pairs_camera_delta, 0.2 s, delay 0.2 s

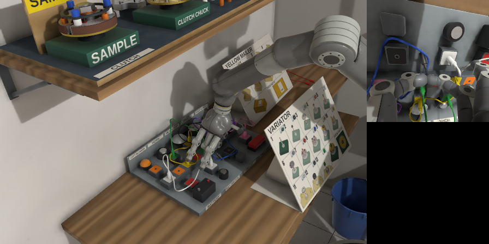R 105 106 1301, -16 84 52, -61 33 -72, 0, tips 0 -13 158, 30 99 174, 0 6 160, -30 98 175. Base. Camera 1739, -8 -83 -55

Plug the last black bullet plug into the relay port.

position x=-7 y=+26 z=+4 rotation rx=+0.1 ry=-0.1 rz=-0.1 grip=+1 thumb thumb_x=+0 thumb_y=+5 thumb_z=-3 index index_x=+0 index_y=-4 index_z=+2 middle middle_x=+0 middle_y=-8 middle_z=-5 ring ring_x=+0 ring_y=-3 ring_z=+1 | base forward=+0 left=+0 turn_left=+0.0
